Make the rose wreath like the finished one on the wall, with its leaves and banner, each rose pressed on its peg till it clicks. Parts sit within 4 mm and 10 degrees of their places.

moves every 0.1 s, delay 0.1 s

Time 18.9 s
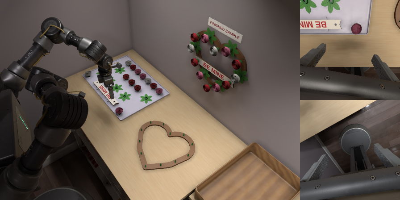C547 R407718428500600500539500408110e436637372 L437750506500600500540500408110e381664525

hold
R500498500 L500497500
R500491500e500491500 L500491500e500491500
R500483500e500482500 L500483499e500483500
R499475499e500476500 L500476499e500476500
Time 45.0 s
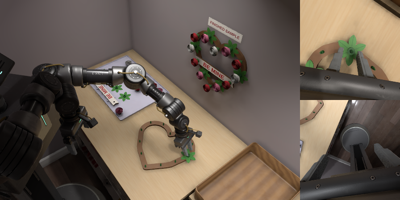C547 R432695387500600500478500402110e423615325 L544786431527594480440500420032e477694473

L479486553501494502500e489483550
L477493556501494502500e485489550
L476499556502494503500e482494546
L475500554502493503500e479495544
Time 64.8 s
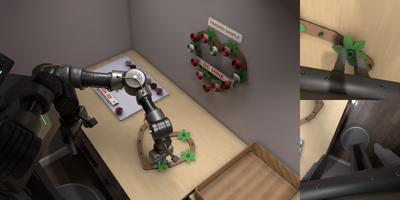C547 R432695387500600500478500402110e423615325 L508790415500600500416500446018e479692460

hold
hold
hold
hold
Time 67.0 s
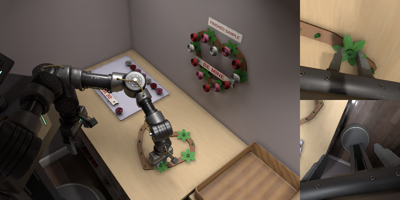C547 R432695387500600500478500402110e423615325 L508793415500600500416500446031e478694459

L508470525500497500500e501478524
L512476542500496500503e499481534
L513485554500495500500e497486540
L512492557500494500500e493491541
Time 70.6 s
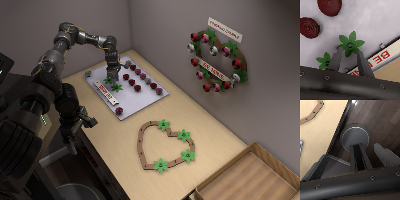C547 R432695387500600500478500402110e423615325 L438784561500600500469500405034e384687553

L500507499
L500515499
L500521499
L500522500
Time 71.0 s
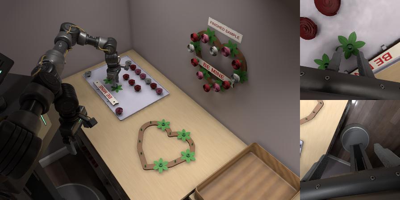C547 R432695387500600500478500402110e423615325 L438788561500600500469500405034e386687553

L500517500
L500511500
L500505500
hold
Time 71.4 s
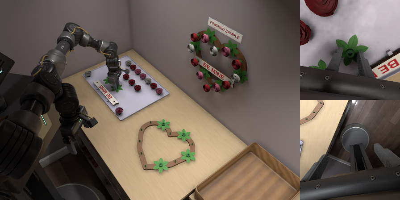C547 R432695387500600500478500402110e423615325 L438795561500600500469500405034e389688553

hold
L500500499500499500465
hold
hold
L500500500
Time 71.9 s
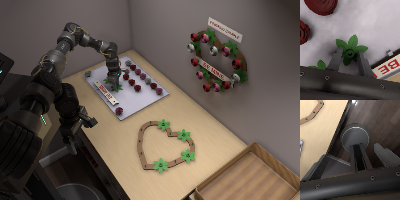C547 R432695387500600500478500402110e423615325 L438795561500600500470500405034e390688553

hold
hold
hold
hold
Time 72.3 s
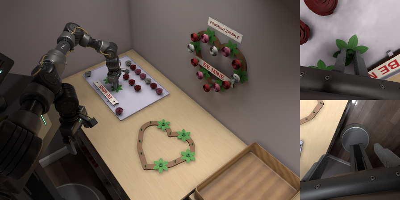C547 R432695387500600500478500402110e423615325 L438795561500600500470500405019e390688553

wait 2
L500485500
L503471499
L518467494500501500500e501499500
L536472487500502501500e526499499
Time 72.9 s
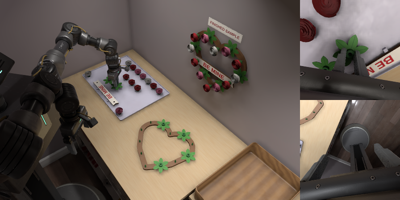C547 R432695387500600500478500402110e423615325 L439788560501600500470500405019e387687553

L550482481500502501500
L553491478500502501500
L553497475500503500500
L551498471
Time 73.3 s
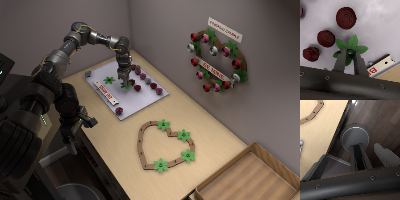C547 R432695387500600500478500402110e423615325 L458781553500600500467499406019e401686552

L549499468501502499500
L547499464501503500500
L545500461500503500500
L542500459500503500500e545496478
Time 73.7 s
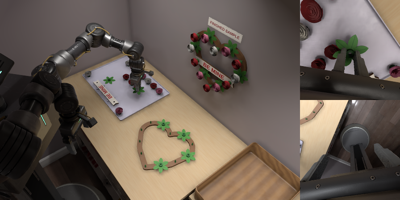C547 R432695387500600500478500402110e423615325 L478781539500600500464500407019e422685546

L539500456e543495475
L535498453500503499500
L530499450
L526500448500503500500
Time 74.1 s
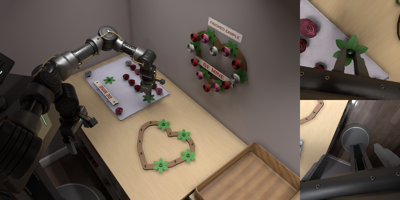C547 R432695387500600500478500402110e423615325 L493781521500600500460500408019e440683536

L523500446500503500500
L519500444499503500500
L513499443499503500500e527500473
L508499442500503500500e525498471
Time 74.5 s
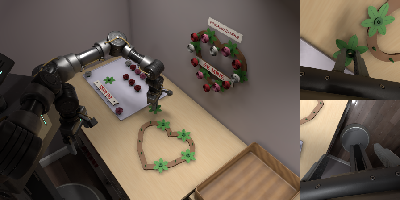C547 R432695387500600500478500402110e423615325 L502781499500600500457500410019e452684525

L503499441500503500500
L499499442500503500500
L493500441499503500500
L489500443500503500500
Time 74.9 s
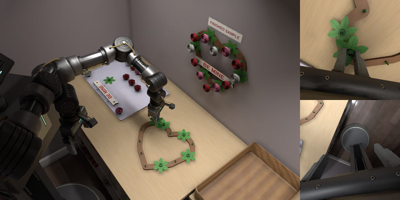C547 R432695387500600500478500402110e423615325 L503781475500600500453500412019e462684513

L484500444e517500471
L480500444500503500500
L475501447499503500500
L472503449499503500500
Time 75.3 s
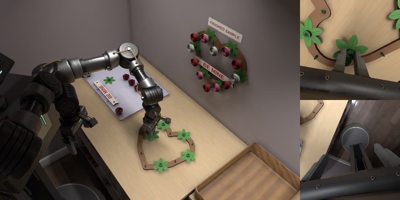C547 R432695387500600500478500402110e423615325 L496781452500600500450500414019e469685501

L472505456500502500500
L474508463500502501500
L481510474e507507479
L488511485500501500500
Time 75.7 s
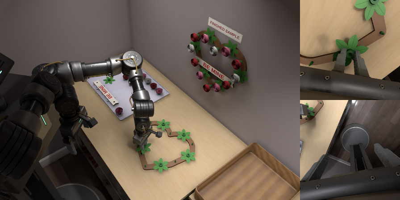C547 R432695387500600500478500402110e423615325 L485784435500600500447500415019e474689489

L495507494
L498503498
hold
hold
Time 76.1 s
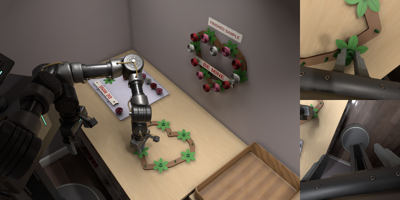C547 R432695387500600500478500402110e423615325 L483786432500600500447500415019e475691486

hold
L499503500
L499506501
L499509501
L499510500
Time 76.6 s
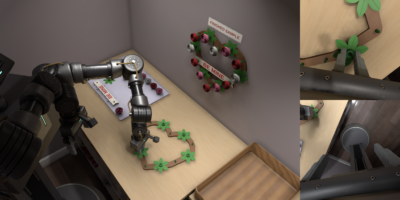C547 R432695387500600500478500402110e423615325 L483788432500600500447500415019e475691486

L499509500
L500507499
hold
hold
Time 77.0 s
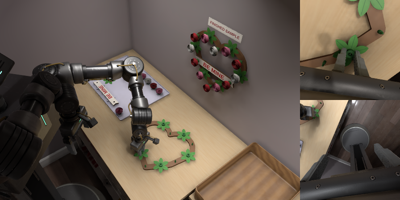C547 R432695387500600500478500402110e423615325 L482791432500600500447500415019e475694485

hold
L500504500
L500508500500500500513
hold
L500502500
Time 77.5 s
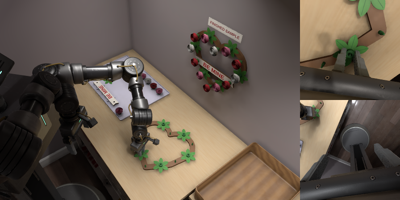C547 R432695387500600500478500402110e423615325 L482793432500600500447500415019e475695485

L500500500
L500498501
L502485503
L505472508500499500500
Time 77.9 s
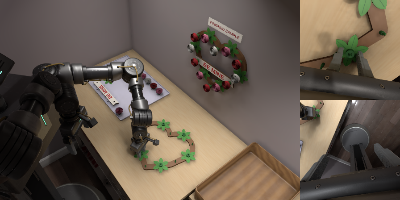C547 R432695387500600500478500402110e423615325 L482793432500600500447500415032e474696485

L512470523500498500500
L519476539500497500503e490478532
L523485550500496501500
L522493555500496501500
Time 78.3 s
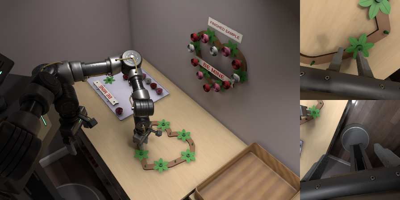C547 R432695387500600500478500402110e423615324 L487783441500600500449500414032e472688493

L519498558500495500500
L515499558500495499500
L510499558500496500500e478495534
L506500558500496500500
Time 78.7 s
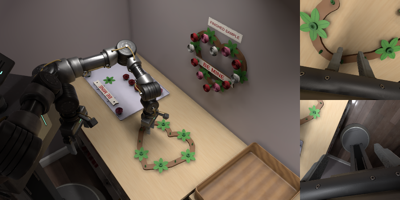C547 R432695387500600500478500402110e423615324 L495781464500600500455500411035e465686509

L504500560501496500500
L499501559501496500500
L495500559500496500500
L492500559500495499500
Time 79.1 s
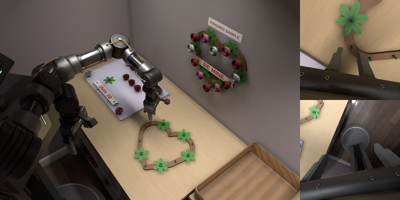C547 R432695387500600500478500402110e423615325 L497781488500600500459500409035e455684522

L487499558500495500500
L484499557501496500500e471497525
L481500555501496500500e469496522
L477500554500496500500
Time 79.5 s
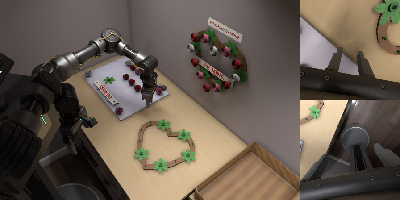C547 R432695387500600500478500402110e423615324 L492781512500600500465500406035e443684533

L474499553500496500500
L471500552501496500500
L468500550501496500500
L464500547500496500500
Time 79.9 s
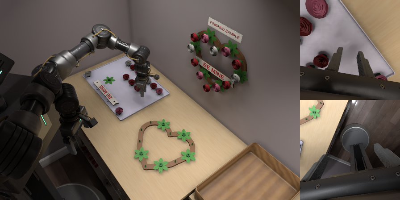C547 R432695387500600500478500402110e423615324 L482781534500600500471500404035e429684542

L462500545500496500500
L459500543500496500500
L457499541500496500500
L455499539501496500500e458504510
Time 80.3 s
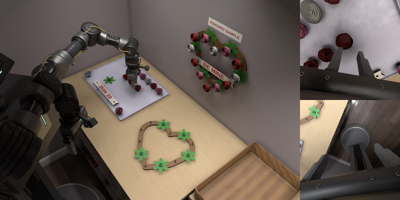C547 R432695387500600500478500402110e423615324 L467781553500600500476500403035e413685549

L453500536501496500500e457505508
L451500533500497500500e456505506
L449500530500497500500e456503504
L449501528500496500500e460502503
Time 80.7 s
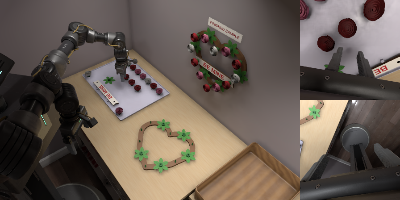C547 R432695387500600500478500402110e423615324 L448781568500600500481500402035e395686553

L451503524e463501501
L457504520500497500500e467500498
L468506513
L479507508
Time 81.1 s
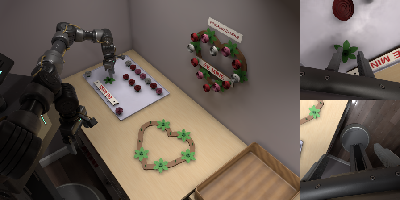C547 R432695387500600500478500402110e423615324 L428782578500600499485500401035e380687553

L490505503
L497502501501499501500
hold
L501499499500500500500
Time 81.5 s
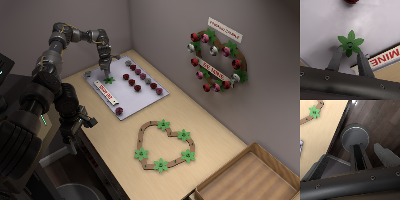C547 R432695387500600500478500402110e423615324 L423784580500600500487500401035e376687553

hold
hold
L500508500
L500516500
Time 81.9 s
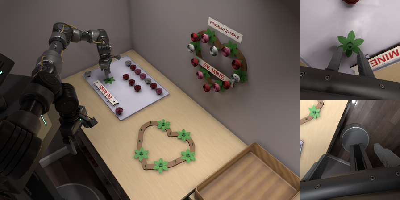C547 R432695387500600500478500402110e423615324 L423784580500600500487500401035e376687553

L500521500
L500521500
L500517500
L500511499
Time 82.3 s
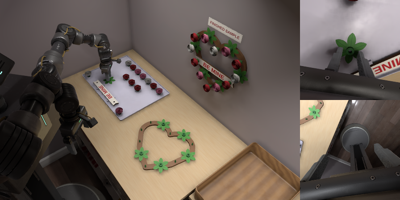C547 R432695387500600500478500402110e423615324 L423793580500600500487500401035e379689553

L500505499
hold
L500500500
L500500500500500500465
hold
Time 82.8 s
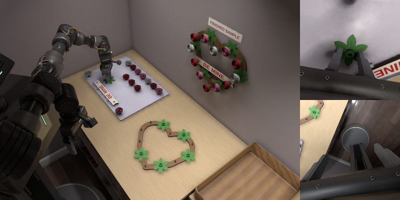C547 R432695387500600500478500402110e423615324 L423795580500600500487500401035e381690553

L499501500
hold
hold
hold
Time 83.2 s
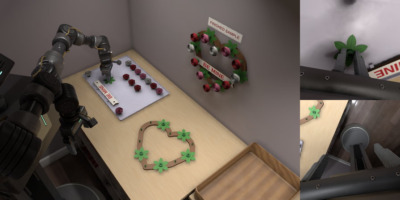C547 R432695387500600500478500402110e423615324 L423795580500600500487500401019e381690553

L500485500
L503471499e490493500
L520466493500501500500e501493500
L538472487500503500500e522495502
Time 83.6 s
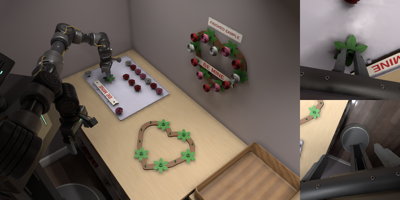C547 R432695387500600500478500402110e423615325 L424788580500600500487500401019e379688553

L552482481500505500500e536496501
L555492479500506501500e544499499
L556497475500506500500
L553498472500506500500
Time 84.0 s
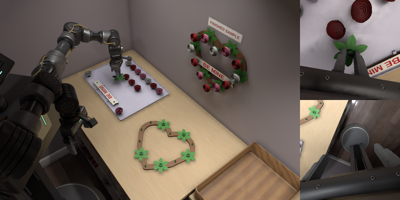C547 R432695387500600500478500402110e423615325 L445782572500600500480500402019e391687553

L550498468500506500500
L549499464500506500500
L546500461500506499500
L544500459500506499500
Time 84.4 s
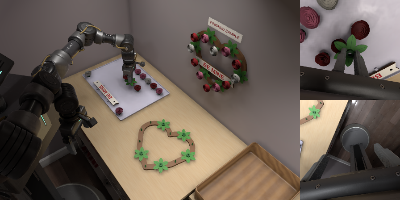C547 R432695387500600500478500402110e423615325 L465781559500600500472500404019e409685550

L540499456500506500500
L537499452500507500500
L531500450500507500500e534495484
L527500448499507500500
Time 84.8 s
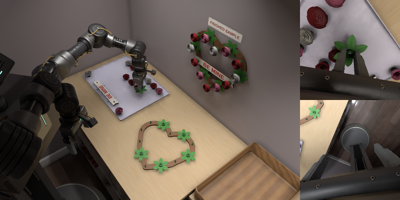C547 R432695387500600500478500402110e423615325 L481781540500600501463500407019e425685544

L524499445499507500500
L519500442500507500500
L513499442500507500500
L508499441499507500500
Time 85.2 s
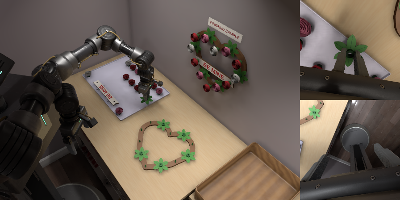C547 R432695387500600500478500402110e423615325 L490781518500600501454500411019e438684537

L502499440499507500500
L496500441500507500500e523499481
L491501442500507500500e524498479
L487502443500507500500
